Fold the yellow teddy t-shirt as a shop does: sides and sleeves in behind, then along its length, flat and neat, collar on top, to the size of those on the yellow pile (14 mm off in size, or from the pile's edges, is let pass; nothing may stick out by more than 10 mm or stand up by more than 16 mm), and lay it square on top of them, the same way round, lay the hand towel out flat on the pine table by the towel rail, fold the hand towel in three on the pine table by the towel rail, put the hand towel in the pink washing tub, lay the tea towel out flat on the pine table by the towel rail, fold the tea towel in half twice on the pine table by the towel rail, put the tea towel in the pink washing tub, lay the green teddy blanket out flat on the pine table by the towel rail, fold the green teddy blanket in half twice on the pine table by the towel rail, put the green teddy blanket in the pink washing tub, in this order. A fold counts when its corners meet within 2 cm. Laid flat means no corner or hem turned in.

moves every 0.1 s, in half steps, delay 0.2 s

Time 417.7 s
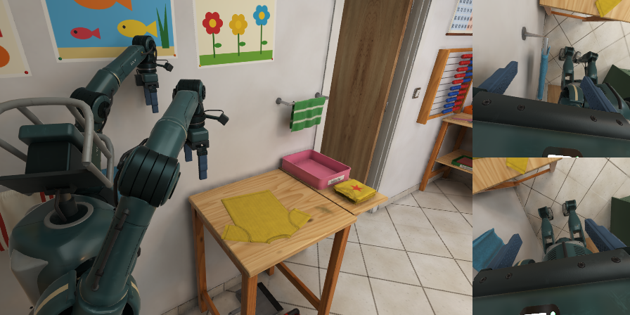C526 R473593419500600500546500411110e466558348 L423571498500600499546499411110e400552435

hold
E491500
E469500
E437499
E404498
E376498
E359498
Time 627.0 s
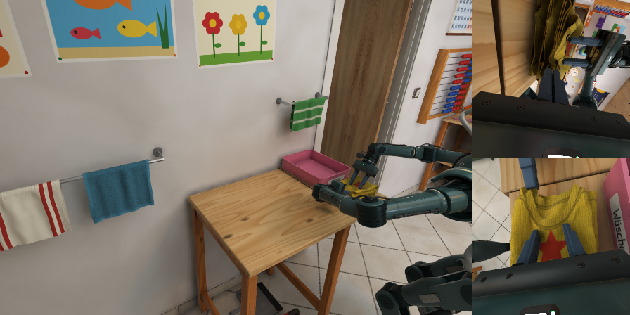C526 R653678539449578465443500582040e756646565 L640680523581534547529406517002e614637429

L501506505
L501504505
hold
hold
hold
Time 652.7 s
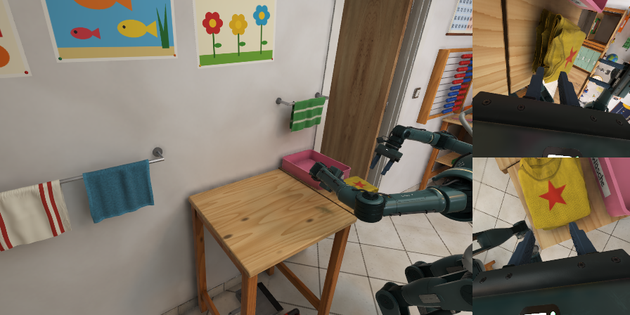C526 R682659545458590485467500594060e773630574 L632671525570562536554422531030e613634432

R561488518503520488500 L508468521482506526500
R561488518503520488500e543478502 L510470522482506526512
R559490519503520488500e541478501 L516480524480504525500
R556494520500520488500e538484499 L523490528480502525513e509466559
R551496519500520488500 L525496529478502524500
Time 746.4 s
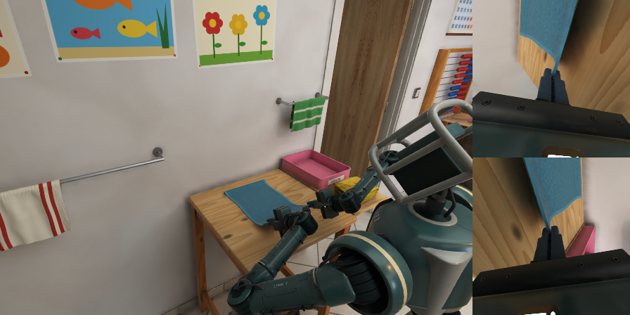C526 R584675489456556571471417547003e664626496 L537677461457556571529583452002e511671373

R530536450495500497500 L530536450493500496500
R518522469497500498500 L520524470
R508508488
R500502500498500499500
hold
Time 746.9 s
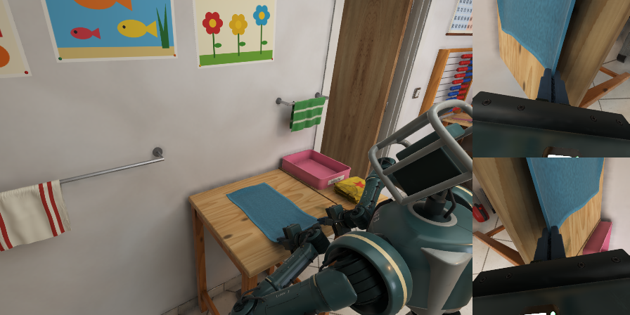C526 R591685476459561568468421552003e659632496 L545687448459561568532579448002e513677366

hold
hold
hold
hold
hold
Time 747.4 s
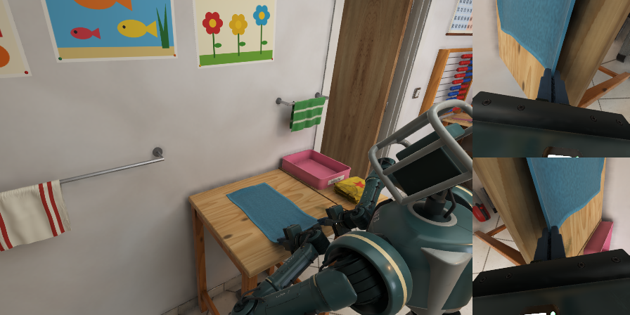C526 R591685476459561567468421553003e660633496 L545687448459561568532579448002e513677366

L500502500
Re498494499 Le499488497
R500502500e497490498 Le501478491
Re497488498 Le503474488
Re497488498 Le505472484
Re497484498 Le505470484
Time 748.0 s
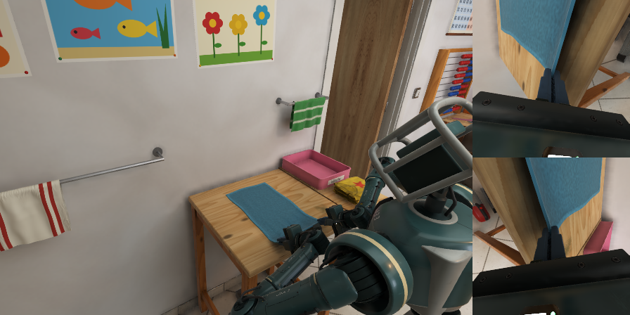C526 R591685476459561567468421552003e659631496 L546687448459561568532579448002e513674365

R501500498e498484496 Le505468484
Re498484496 Le507468485
Re498484496 Le505470489
Re498486496 Le504476491
R500500500e499490497 Le504482493
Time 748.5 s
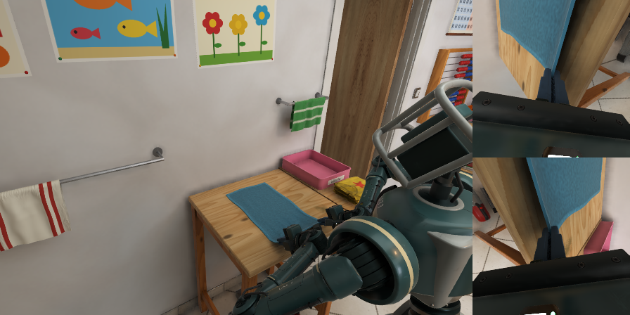C526 R591685476459561567468421552003e658627495 L545687448459561568532579448002e514666361

R500498500e499494497 L500498500
Re500494500
hold
hold
hold
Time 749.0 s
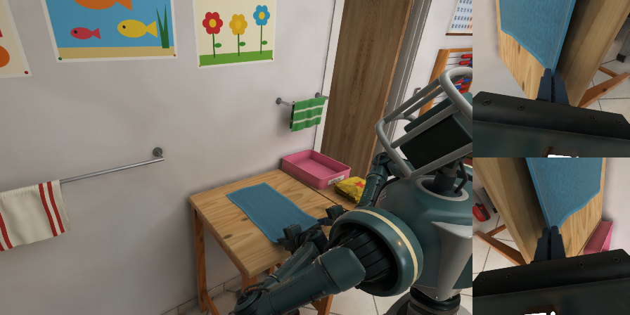C526 R591685476459562567468421553003e658625494 L545687448459561568532579448002e515662359

hold
R507504493 L505504492
R514510485 L513510484497498501500
R519514481 L517512480
R518512483 L516512482
R514510485 L513510484
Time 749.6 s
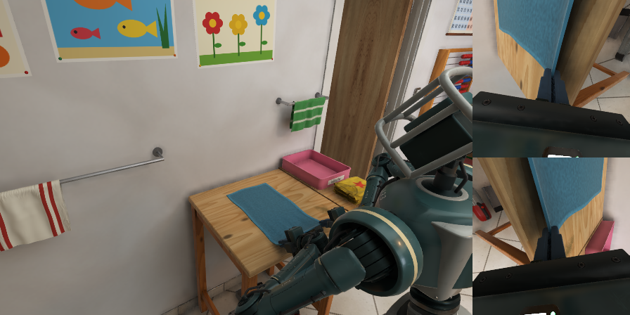C526 R594687474459561567468421552003e658627494 L548689445459562567532579447002e516663358

R511506490 L509508489
R510506492 L508506491
R507506493 L508506491
R503504495
L501502498
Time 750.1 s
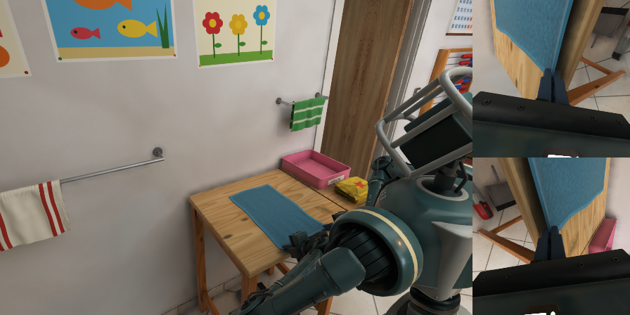C526 R597689471459562567468421553003e658629493 L550691443459562567532578447002e517665357

hold
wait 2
R500498500500500500510 L499498502500500500510
R501496503500500500508 L498496503500500500508
R500496504 L498496503
R498496503500500500505 L499496502500500500505
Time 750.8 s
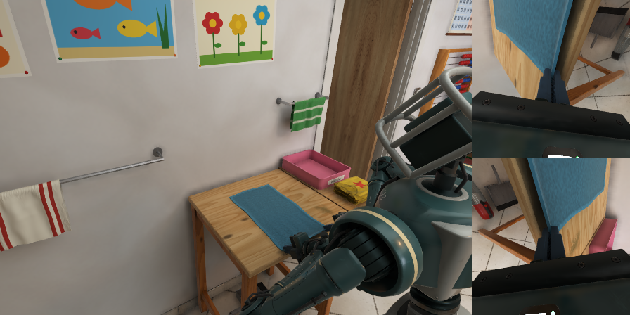C526 R597689471459562567468421553007e658630493 L551691442459562567532579447007e517665357

R499496502 L498496503
R499496502500500500503 L501496503500500500505
R501496498 L502496497
R504496493500500500503 L504498493500500500503
R507496490 L507498490
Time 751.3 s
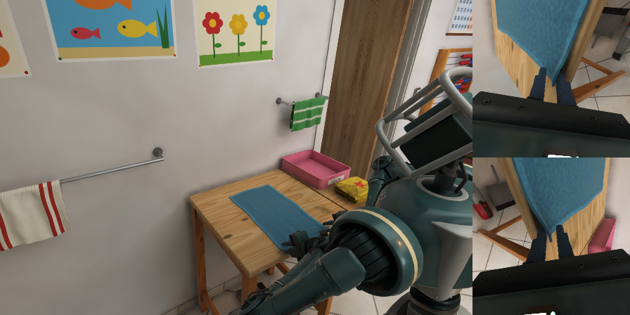C526 R597688471459561567468421552018e658629493 L550690443459562567532579447019e517665357

R507496490500500500506 L507496490500500500506
R505496492 L505494492
R503496492500500500506 L504494493500500500506
R503494492 L504496493
R504494493500500500506 L503494495500500500506
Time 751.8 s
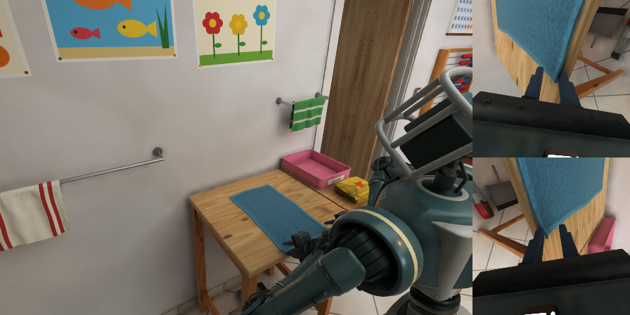C526 R598687469459561567468421552027e658630493 L552689441459562567532579447028e518665357

R504494493 L503494495
R503494495 L503494495
hold
hold
R500500500 L500500500
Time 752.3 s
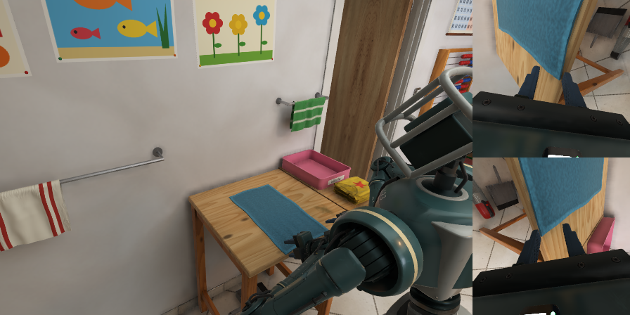C526 R599685467459562567468421553039e657630493 L553687439459562567532579447040e518665356

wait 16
R504514500e500502500 L498514499
R509526501500500500503e503506499 L497526498500500500503
R509532501 L497532498
R508530503 L498530499
R506524502 L498524499
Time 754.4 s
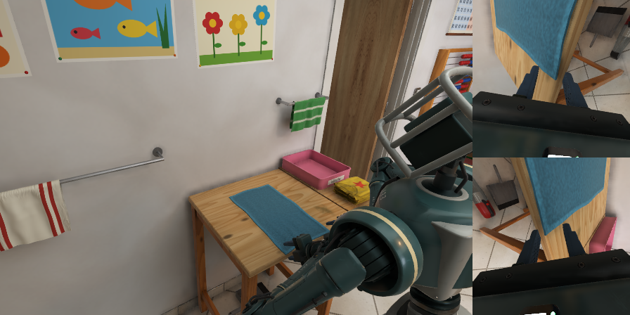C526 R600689467459561567468421552042e657631493 L552691439459562567532579447043e518665355

R502516501 L498516499
R500512500 L501512498
R501510498 L500512500
R501510498 L500512500
R500510500 L500510500
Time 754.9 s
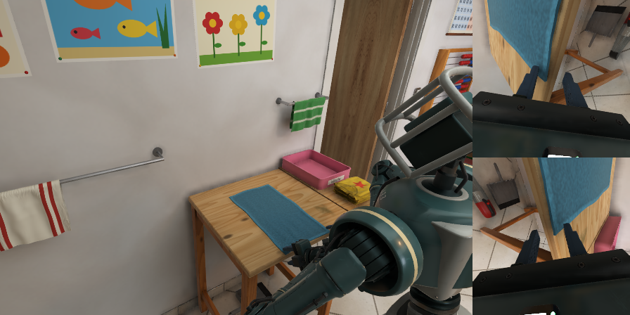C526 R601694468459561567468421552042e658634492 L552696439459562567532579447043e519666353

R500508500 L500506500
hold
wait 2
R498502499 L501504498
hold
R502502497 L502504494
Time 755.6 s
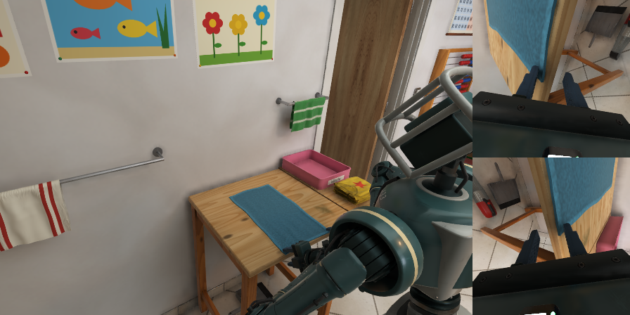C526 R601696468459561567468421552042e658635492 L552697439458561567532579448043e519666353

R504502493 L504504491
R505502492 L507504490
R505500492 L507504490
R505500492 L507504490
R504500493500500500493 L504504491498500499492
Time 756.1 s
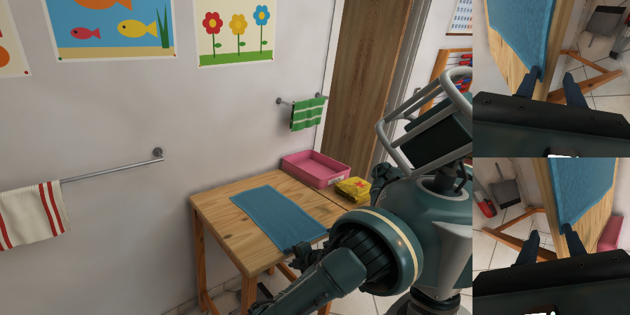C526 R602696466459561567468421552042e658636491 L553697437458561567532579448044e519666352

R501496498 L503500495
R499490502500500500493 L501496498496500500491
R497488505 L499494502
R497488505500500500493 L498494503498500499491
R496488507e498484506 L496490507e492494509
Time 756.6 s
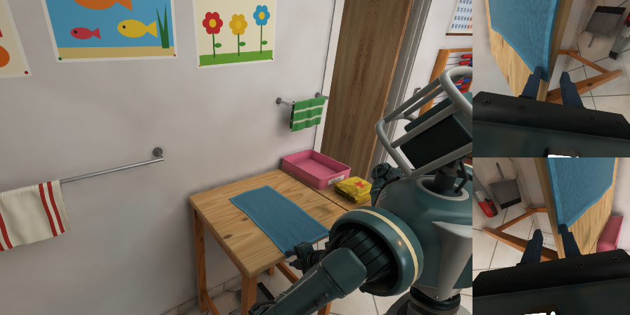C526 R603695465459561567468421552029e658636491 L553696436458561567532579448031e519666351

R496488507500500500492 L496490507498500499492
R495490508 L495488508
R496490507 L496490507500500500500
L497492505
R499498502
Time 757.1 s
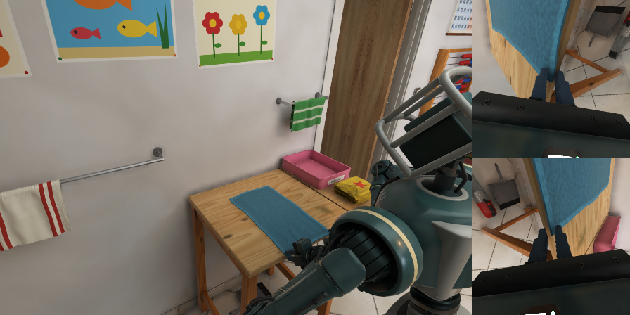C526 R602692467459562567468421553014e658633492 L552694438459562567533578447014e518665353

hold
hold
R500498500500500500494 L500500500500500500494
R500498500500500500485 L500498500500500500485
R499498502
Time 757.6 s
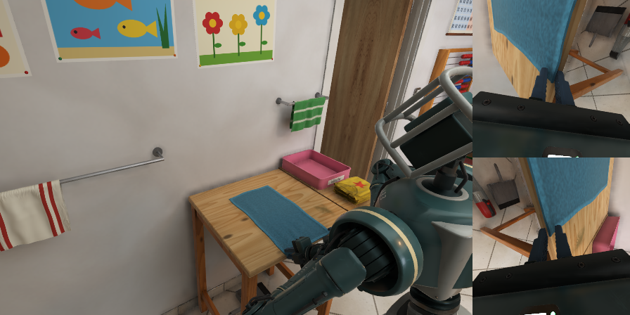C526 R601691467459562567468421553014e658633492 L552693438459562567532579447013e518665354

R499498502 L500498500
hold
hold
hold
hold
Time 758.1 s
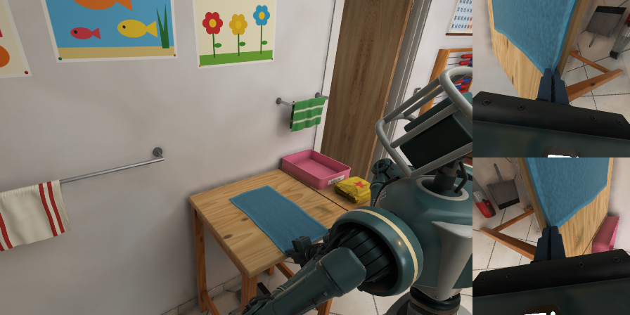C526 R601691468459562567468421552002e658632493 L552692438459562567532578447002e518665354

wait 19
R495478511497500498500 L495478511497500498500
R486456525492500495500 L489456521493500496500
R478440538485500490500 L479440536485500490500
R472436546480500487500e537418517 L472434546480500487500
R472442546478500486500e535420513 L472438546477500488500
R476454544478500486500 L475452543479500489500
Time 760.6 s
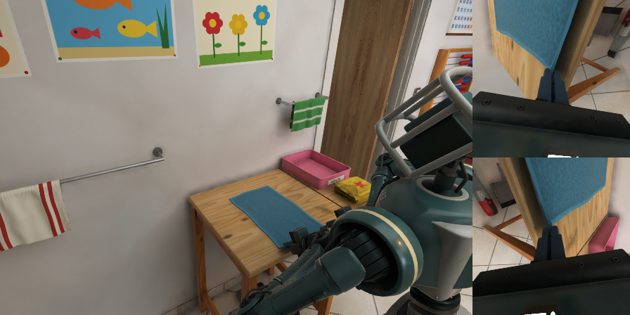C526 R598683472462567564465426557002e663624495 L549684443461567563535574443002e516663360

R477460542479500489500 L477458542480500487500
R476462541479500489500 L477460542480500487500
R475472546478502486500 L475470546478500486500
R473482549476502485500 L473482549476500485500
R471488548475500486500 L473486549476500485500e498462551
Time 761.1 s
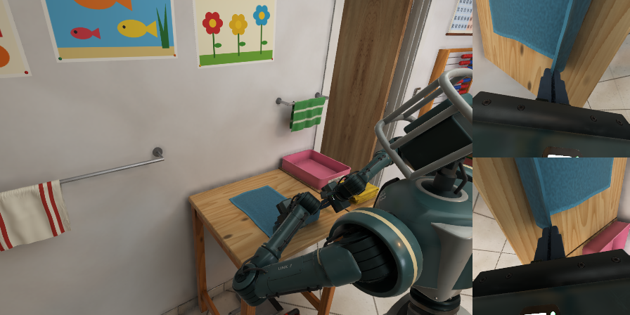C526 R591669484470582549457443570002e670608496 L542671455470582548543557430002e514657378

R471490548475500486500 L473488549478502486500e492446549
R472502551476500485500 L471500553478500486500e498454547
R471516553476500485500 L470516554476500485500
R470524554475500486500 L469522556475500486500
R470522554477500488500 L470522554477500488500
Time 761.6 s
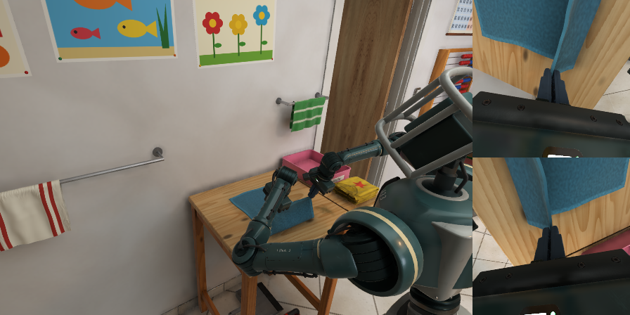C526 R584666498482594529451466580002e667604496 L535668468482594529549534420002e513646392

R474528548482500488500 L472528546483500489500
R477534540485500490500 L477536540487500491500
R479538536487500491500 L478540538485500493500
R480536535488500492500 L479538536487500494500
R483534530490500493500 L483534530492500495500
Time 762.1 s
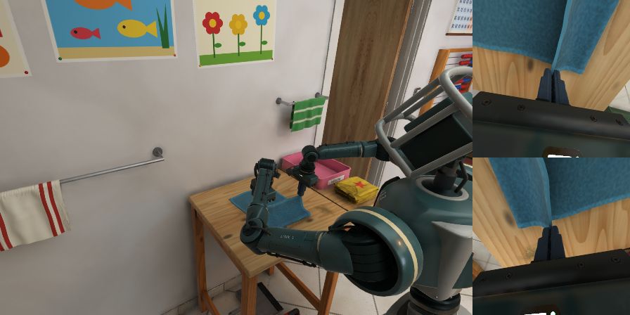C526 R576674511494599510448488585002e654609495 L527675482494599510552512415002e520640405

R486530525493500496500 L485532524493500496500
R489528521495500497500 L487530520494500498500
R490526520495500497500 L490528520496500500500
R494516513 L494516513498500499500
hold
